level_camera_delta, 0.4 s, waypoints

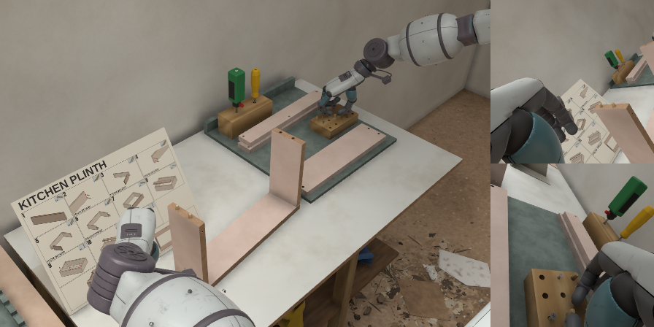R 305 1023 1509, -8 100 1, -99 -8 -14, 5, tips 24 40 133, 26 76 135, 9 54 92. L -188 778 683, -6 92 39, 15 39 -91, 50, tips 21 -23 153, 30 -94 154, 6 -93 155. Base. Camera 1078, 0 63 77, 100 0 0

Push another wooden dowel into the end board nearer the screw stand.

R501510500501500500499t500500500i500500500m500500500 L500500500500500500501t500500500i500500500 B500500500
